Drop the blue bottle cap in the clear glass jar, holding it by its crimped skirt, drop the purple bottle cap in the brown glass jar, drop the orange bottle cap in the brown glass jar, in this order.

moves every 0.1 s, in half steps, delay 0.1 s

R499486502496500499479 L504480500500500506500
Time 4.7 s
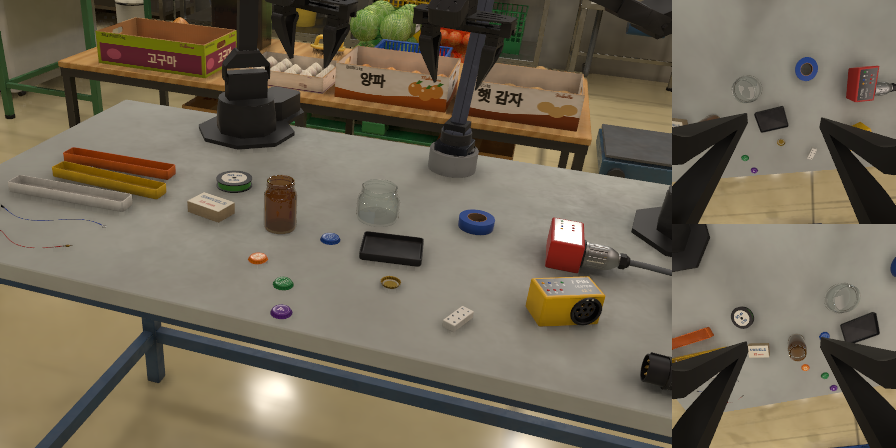C528 R499578537500600501590501456066 L556578515501600500590499456066

R502500494496492499500 L512460496
R506520483498480499500 L525430490498500510500
R511544464498468499500 L547422477498500512500
R517568449498460499500 L572434461496500511500
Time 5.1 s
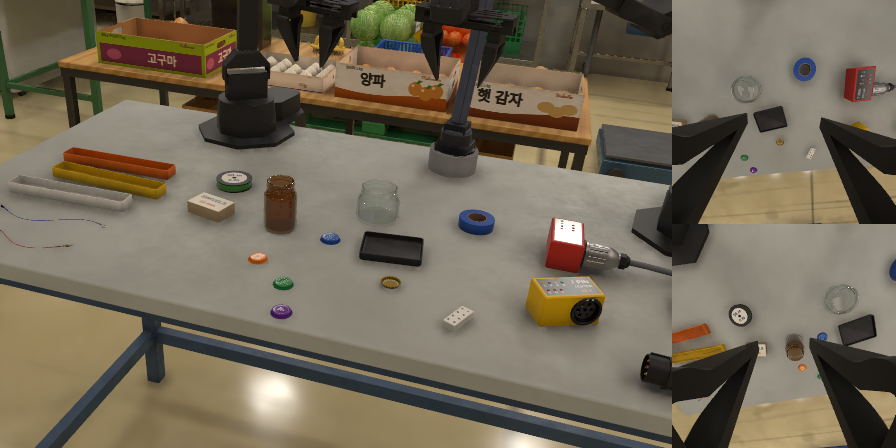C528 R499579536500600500592500461045 L557577514502600500590498456066

R523580434496456499500 L596452448496500511500
R525582422494456498500 L610476440495500509500
R529586417493454497500 L609488442
R529588415493454497500 L601494448495500509500
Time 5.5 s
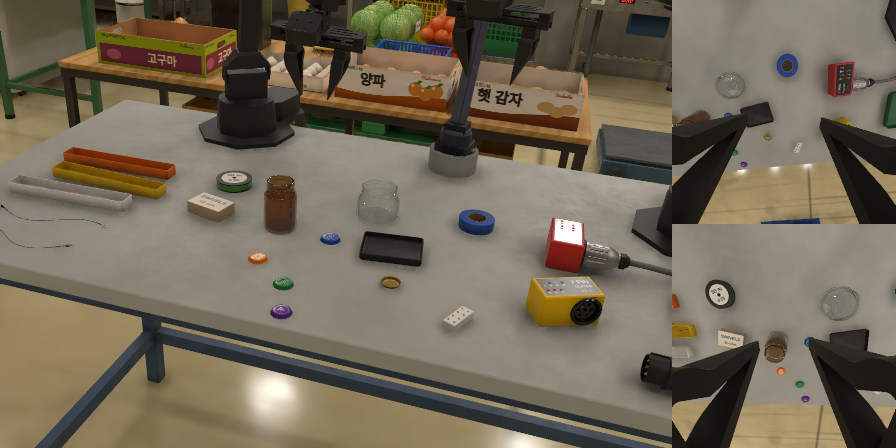C528 R503591527500600500599500485045 L569574507501600498589498455066

R531590416493454497500 L583494456
R531594418493454497500 L566492465
R531596418493454497500 L547488477
R530596419493454497500 L531484486
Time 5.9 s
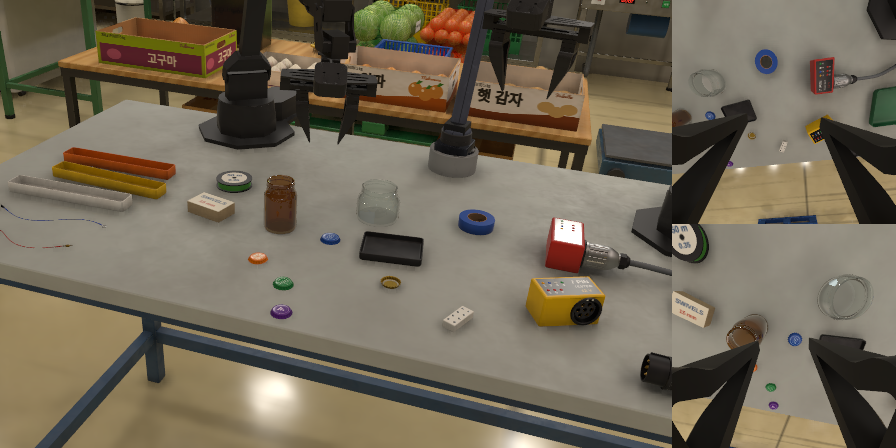C528 R508607515501600498599499511045 L581576501501600497589498455066

R528592425494454498500
R524586430494454498500
R520576441494454498500
R515566454494454498500
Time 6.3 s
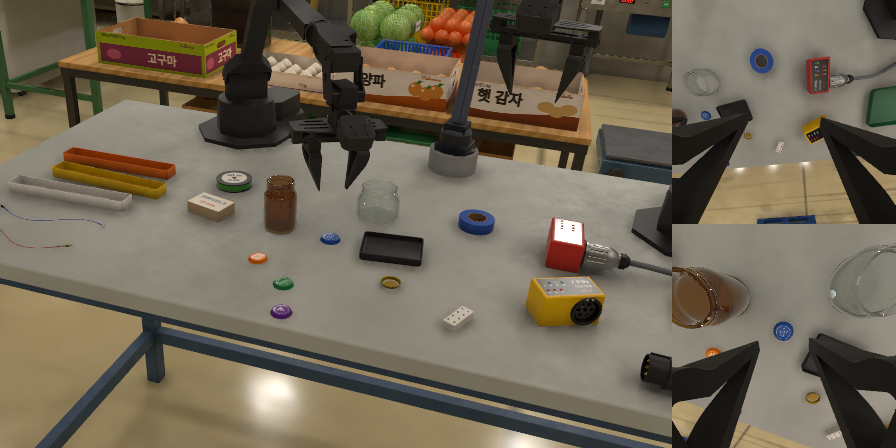C528 R512623505502600497593499537045 L583577500501600497589498455066

R509552471494460498500
R502542488496468499500
R500526496499480497500
R497516501
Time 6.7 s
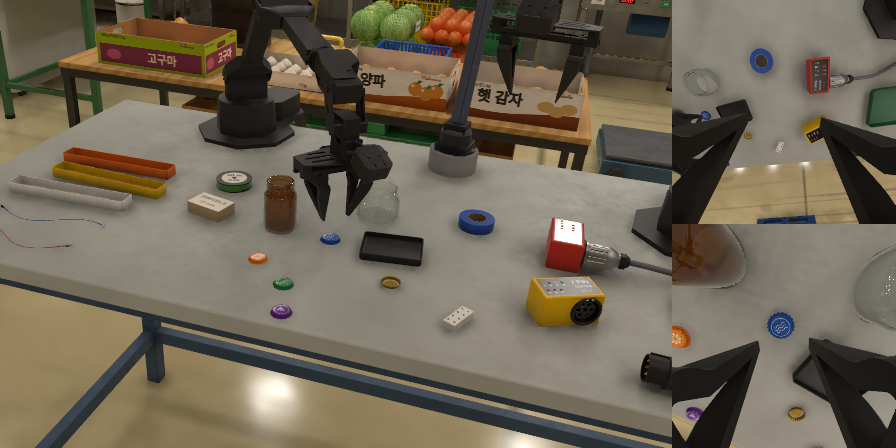C528 R513632501503600497583499556045 L583577500501600497589498455066

hold
R497498497498498499500
hold
hold
R496504494
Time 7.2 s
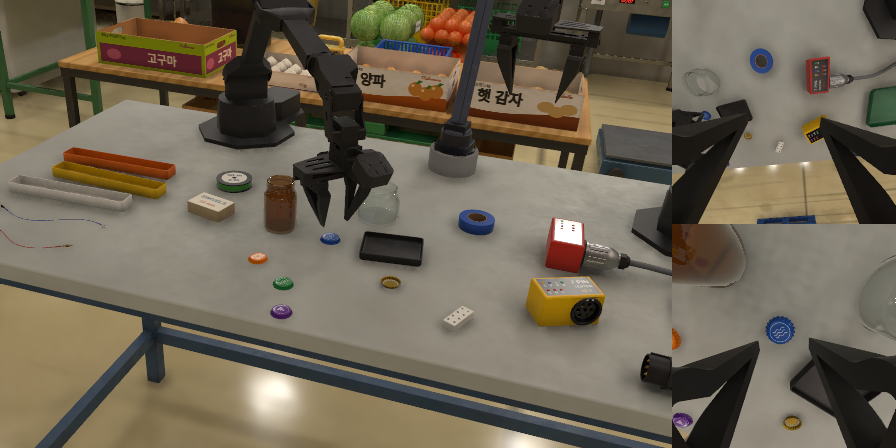C528 R513634502503600498581499559045 L583577500501600497589498455066

R494522493496500500500
R492534493496502500500
R492540493
R495538496497502501500
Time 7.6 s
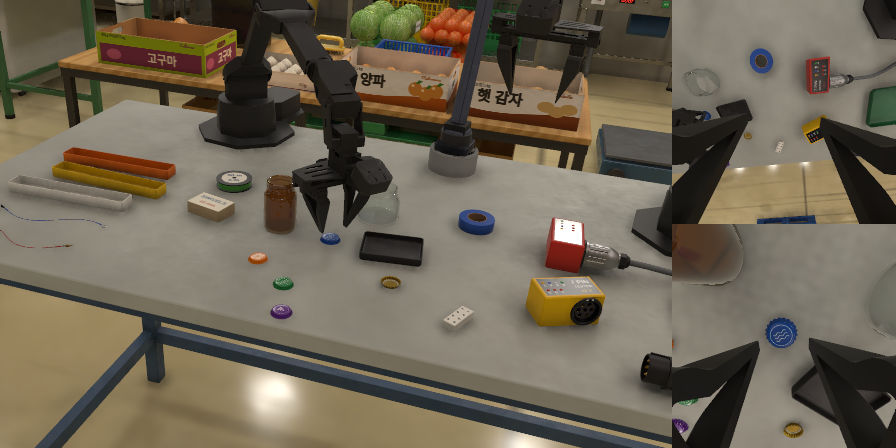C528 R513638501503600497581499559045 L583577500501600497589498455066

R496536500499502502500
R497526503
R497514501
R497514501
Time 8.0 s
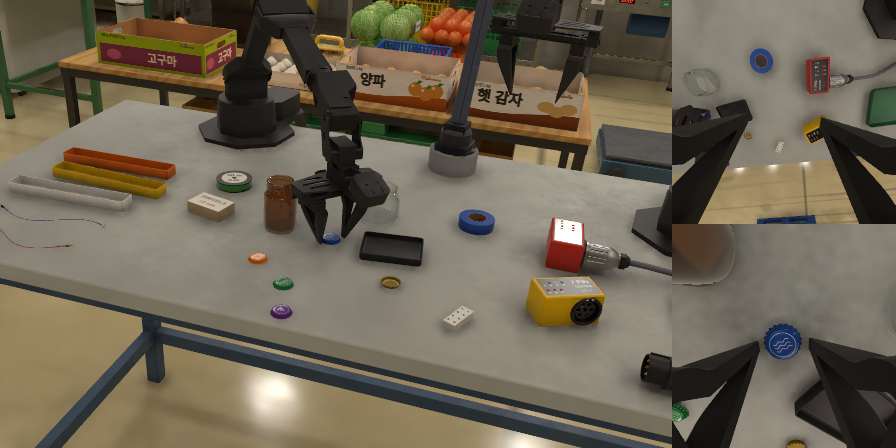C528 R512642501503600497581500558045 L583577500501600497589498455066

hold
R497514501501502503487
hold
hold
R489514496499502502500
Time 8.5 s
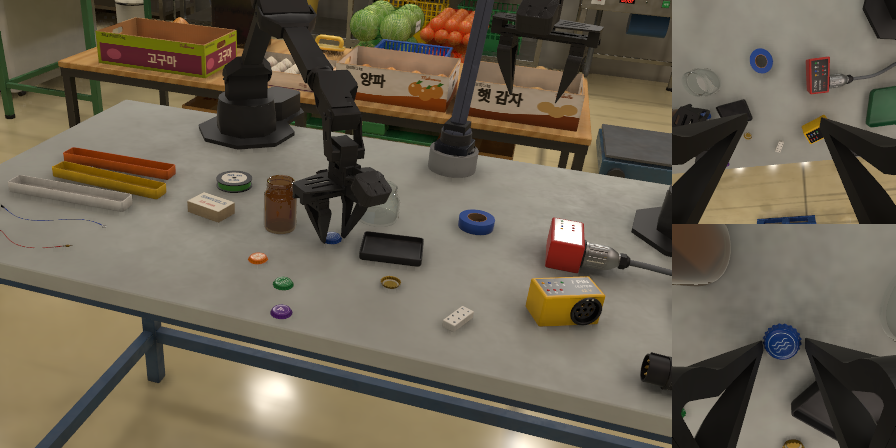C528 R513642502503600497581499559034 L583577500501600497589498455066

hold
R489514496499502502497
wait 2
R495466490494502498500
R504424484487502495500
R506392485486504493500
R511364489484506492500
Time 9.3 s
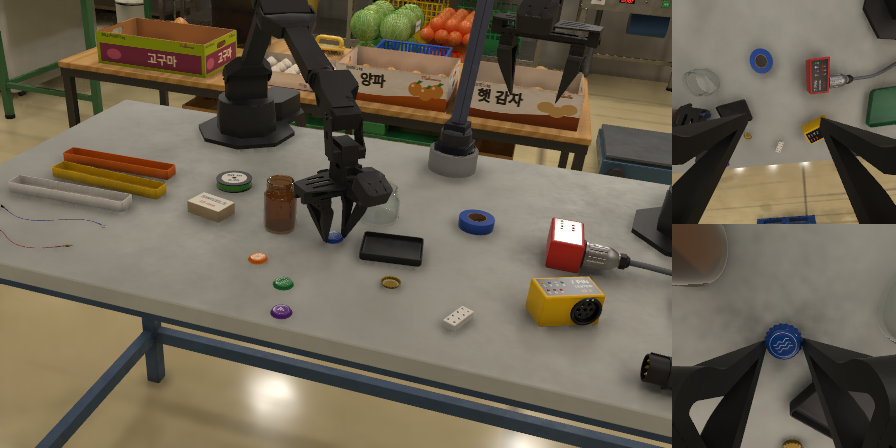C528 R513642502503600497581500558033 L583577500501600497589498455066

R520342503483508489500
R529338519485508490500
R529364519
R523398513488502493500
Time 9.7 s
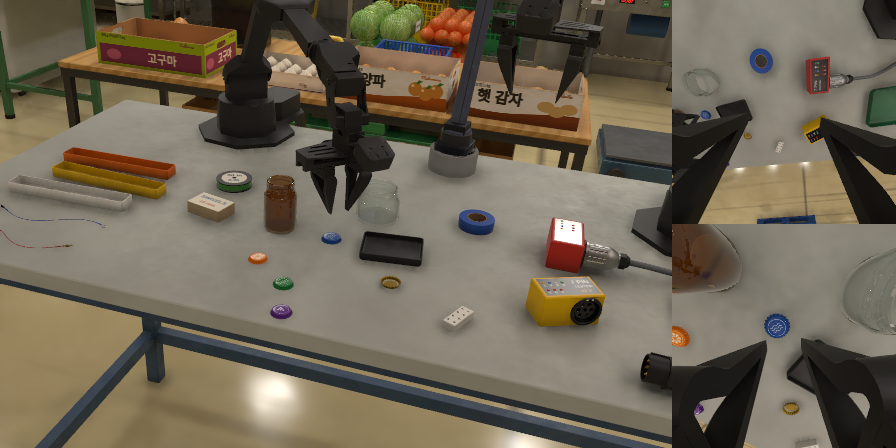C528 R515627504505600494584499555031 L583577500501600497589498455066

hold
hold
hold
R501476496494500498500 L502488501499500504500
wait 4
R499464491494498498514
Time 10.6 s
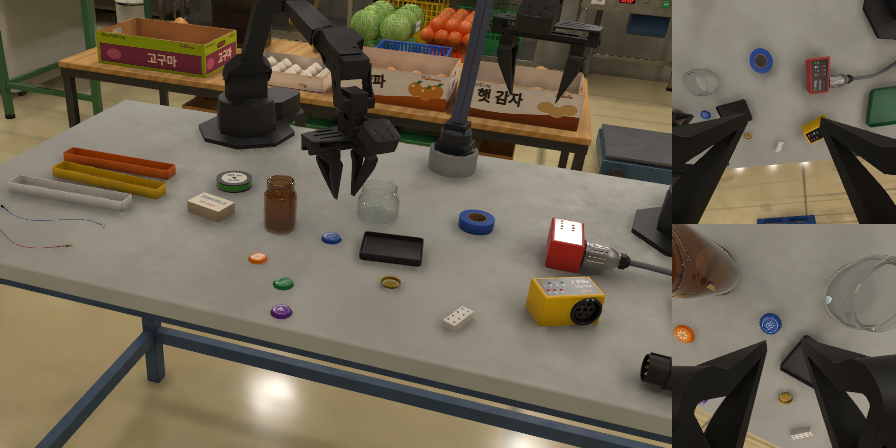C528 R517624505505600494584499554031 L583577500501600497589498455066

R497458486496496499500
R488486481498494499500
R481526478500494500500
R478556479502496501500
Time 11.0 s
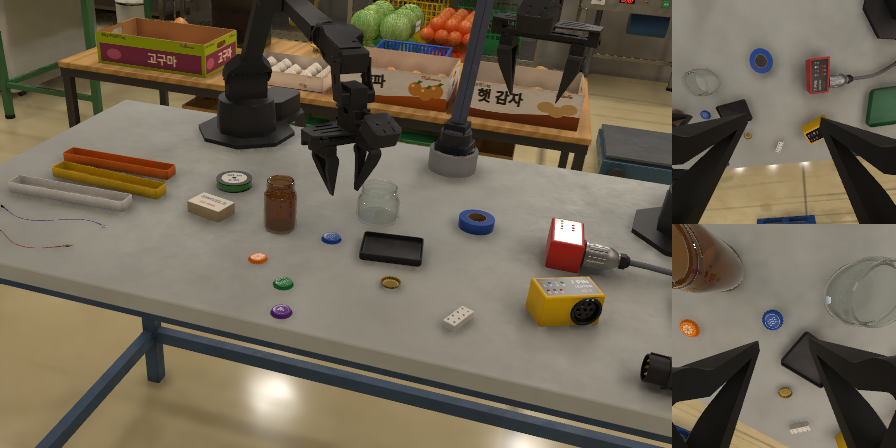C528 R516622504505600494583499556045 L583577500501600497589498455066

R482560480502496501500
R486548486
R491532490
R495516492
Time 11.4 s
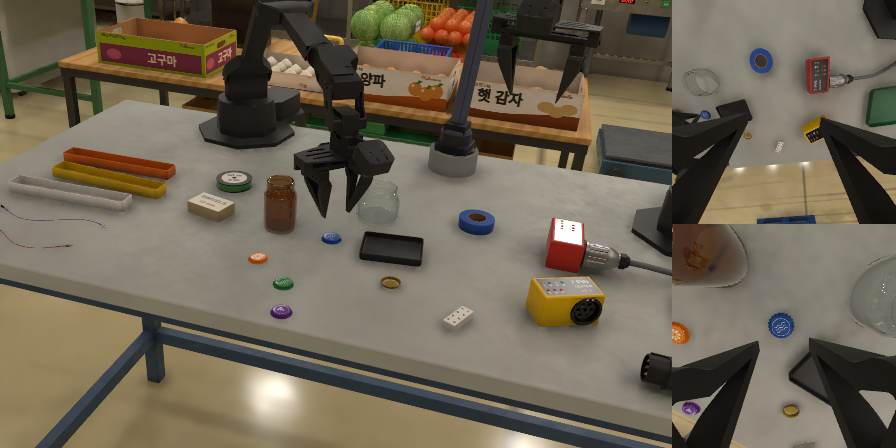C528 R513631502504600496581499558045 L583577500501600497589498455066

hold
hold
hold
R500502494
R501512492
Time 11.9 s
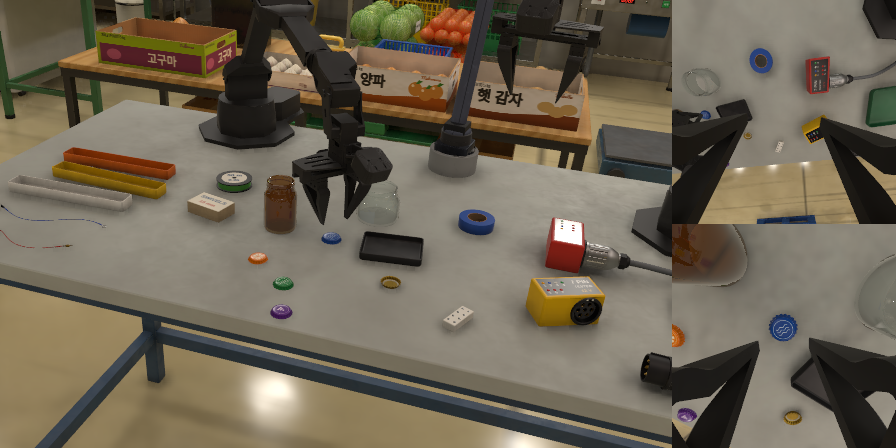C528 R513633501504600496581499558045 L583577500501600497589498455066

R501524492
R500530494
R500532496
R499530497500500500500
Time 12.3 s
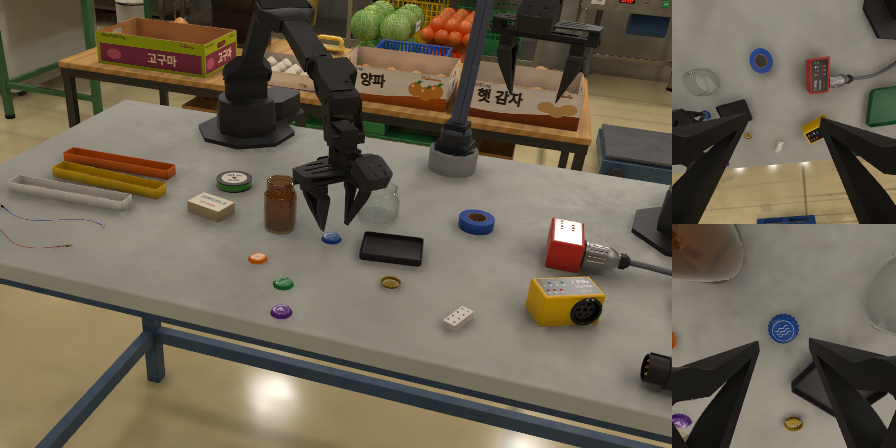C528 R513637501504600496581499558045 L583577500501600497589498455066

R498528499502500501500
R497526503
R497518501502500501500
hold
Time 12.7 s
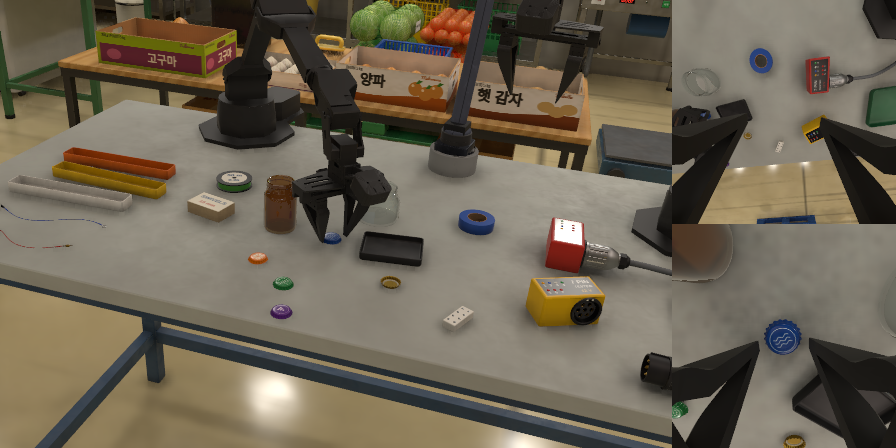C528 R513642501504600497581499558045 L583577500501600497589498455066

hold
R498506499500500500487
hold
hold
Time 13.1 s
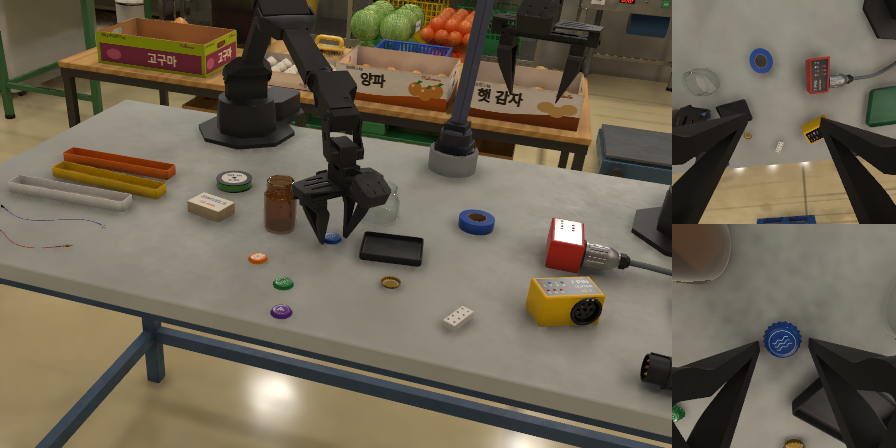C528 R513642502504600497581498558041 L583577500501600497589498455066

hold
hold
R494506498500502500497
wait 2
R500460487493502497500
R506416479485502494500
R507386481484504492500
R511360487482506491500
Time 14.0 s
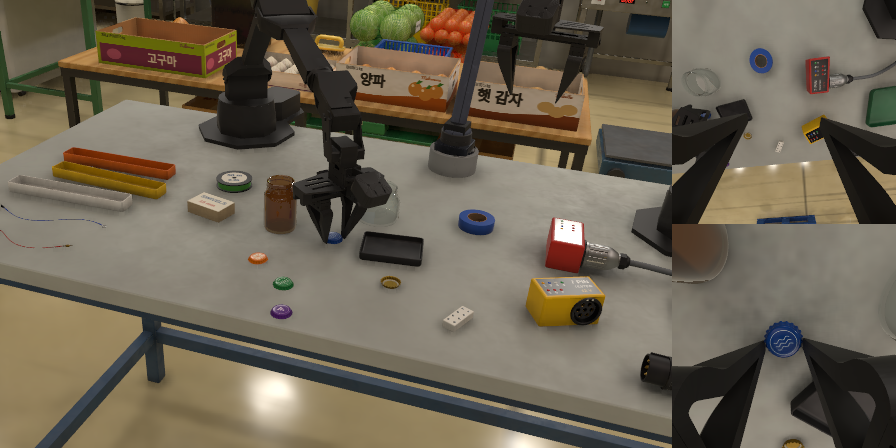C528 R513642502504600497581498558034 L583577500501600497589498455066

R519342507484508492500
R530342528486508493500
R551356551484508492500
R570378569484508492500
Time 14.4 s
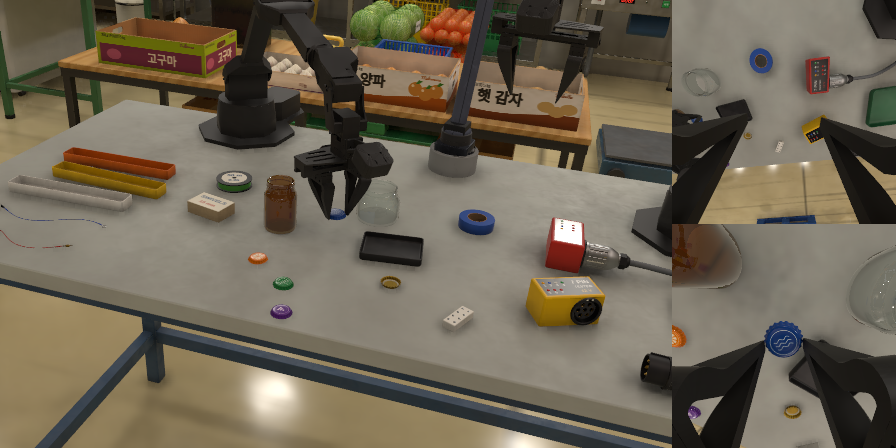C528 R515629503505600495584498555035 L583577500501600497589498455066

R581408581485508490500
R583434582485508490500
R573452572486506491500
R563462560486504491500
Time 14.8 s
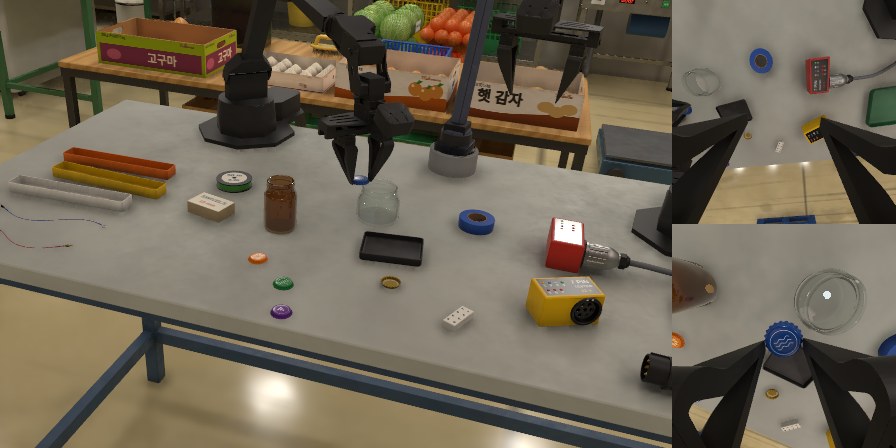C528 R525619514507599491586498550034 L583577500501600497589498455066

R545468540
R530468524488502493500
R517466511
hold
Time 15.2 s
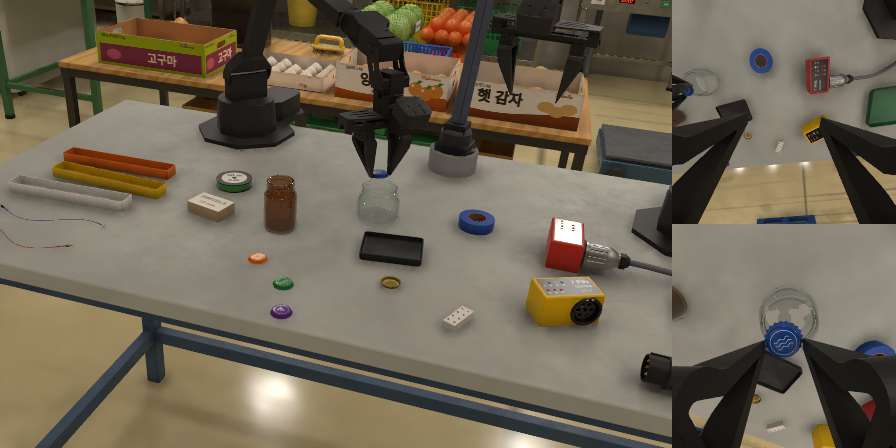C528 R533621522508599490587498548034 L583577500501600497589498455066

hold
hold
R505482498495500496500
R503506499498500499500
R503516499
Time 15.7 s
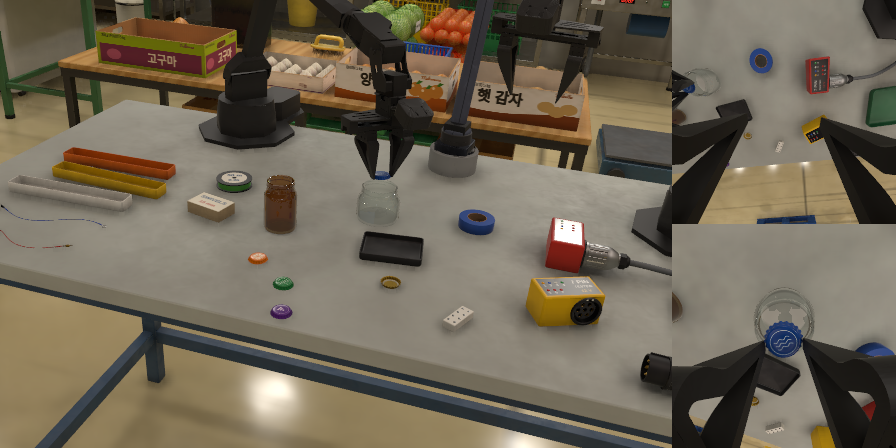C528 R533622523508599489588498548034 L583577500501600497589498455066

R503518499498500499511
R503514499
hold
hold
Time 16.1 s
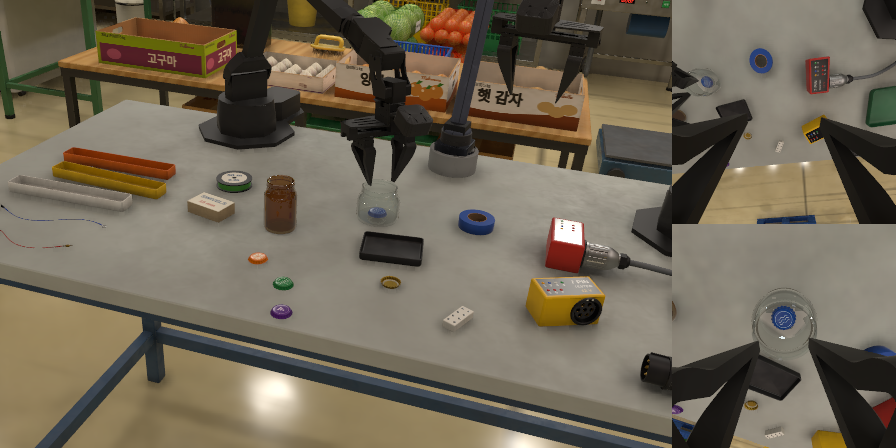C528 R533625523508599489588498548045 L583577500501600497589498455066

hold
hold
hold
hold
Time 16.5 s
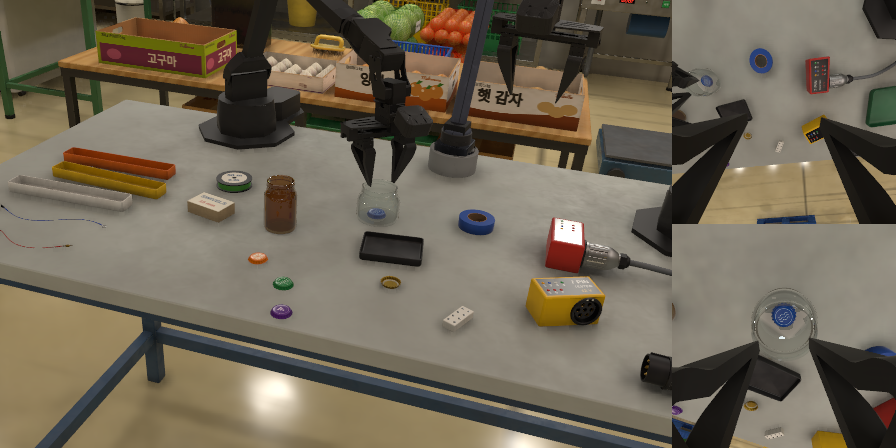C528 R533625523508599489588498548045 L583577500501600497589498455066

R498454482491502495500
R491420462484506492500
R475428429480508490500
R456450400476510491500
R442470380476510491500
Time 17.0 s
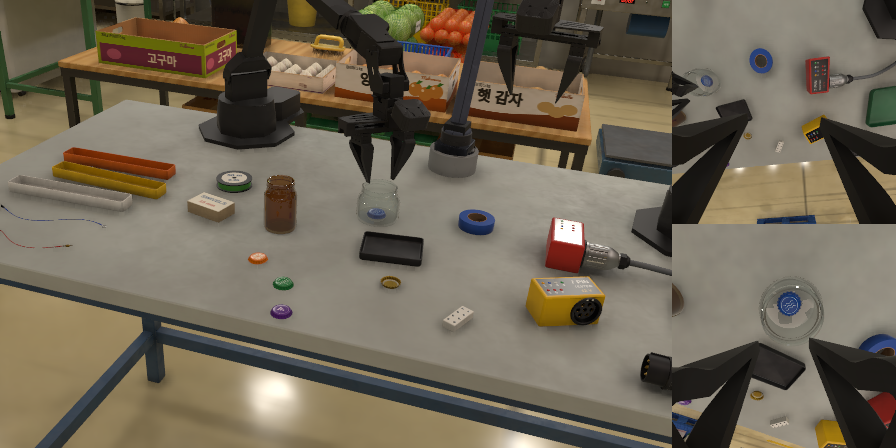C528 R532621518509598485589499546045 L583577500501600497589498455066

R434488369475512493500
R429498365475514493500
R427498364473514492500
R427498364473514492500
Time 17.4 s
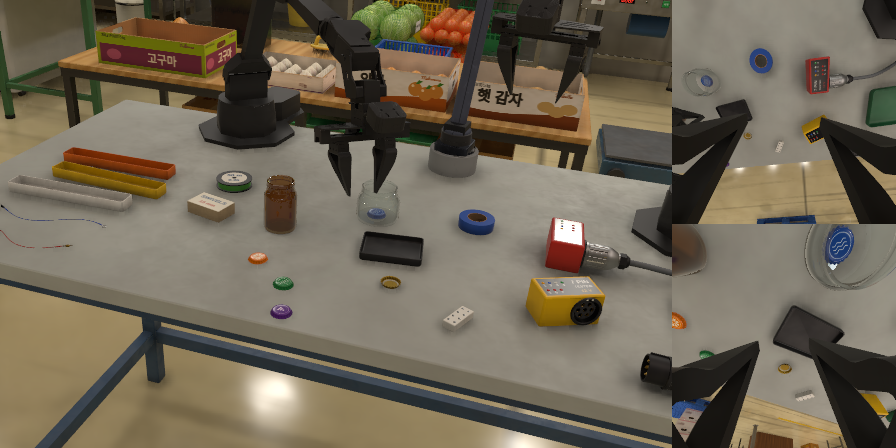C528 R522620500512596473591500541045 L583577500501600497589498455066

R429498365474514490500
R429498365474514490500
R427498364474514490500
R427498364473514492500
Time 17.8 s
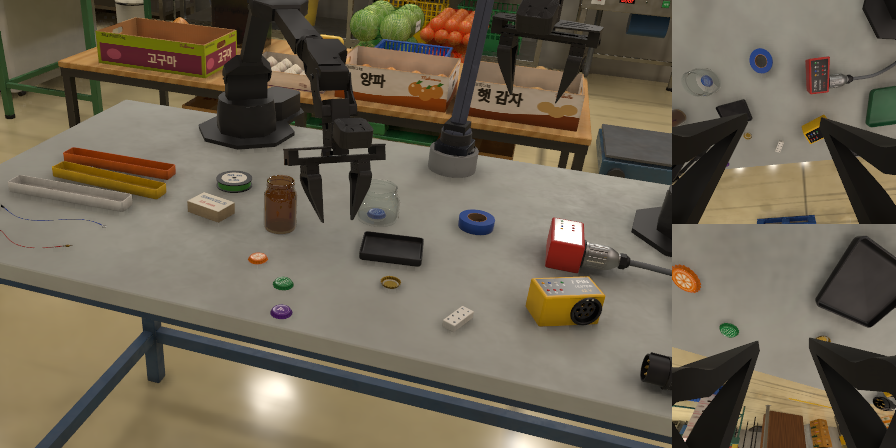C528 R512622480513591461594501534045 L583577500501600497589498455066

R425500368473514492500
R430502378475512493500
R434504390479510494500
R443506406481510495500
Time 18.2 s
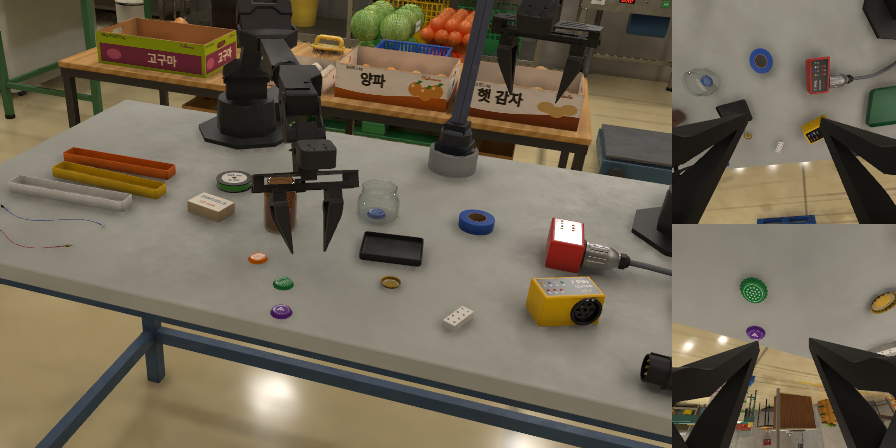C528 R501625461513586451596501528045 L583577500501600497589498455066

R454506423485508494500
R468514448489508496500
R480518467
R490508481
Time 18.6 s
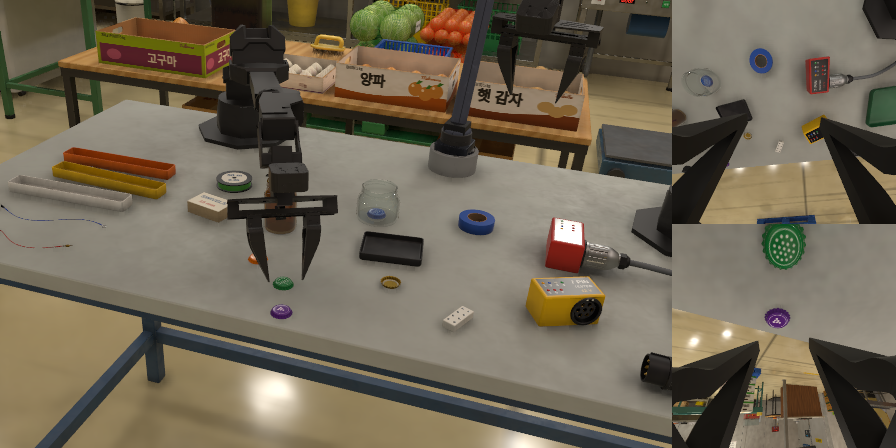C528 R495630451513583445597501524045 L583577500501600497589498455066

hold
R497484490
R496480492
R496480492494502498500
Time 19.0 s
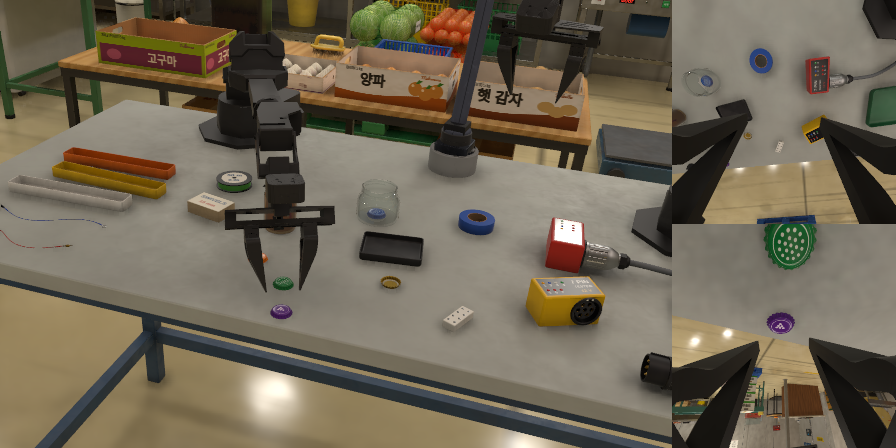C528 R494633450512582445597501523045 L583577500501600497589498455066

hold
R496482492
R496486482492502499500
R497496473488500498500
R496512475490500498500
